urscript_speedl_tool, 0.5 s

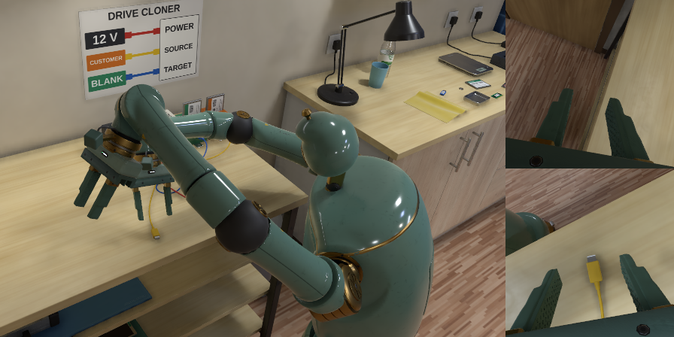R -149 868 1011, 21 85 -49, -92 0 -39, 62. L -235 646 754, -39 82 -42, -73 0 69, 36. Base. Camera 938, 7 57 82, 99 -12 0

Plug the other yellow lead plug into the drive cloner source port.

speedl(in_tool([-0.042, -0.001, 0.076, 0.00, 0.00, -0.02]), a=5) # right
rq_move(175) # right
speedl(in_tool([0.000, 0.000, 0.000, 0.00, 0.00, 0.00]), a=5) # left
rq_move(172) # left
set_base([0.000, 0.000, 0.000])
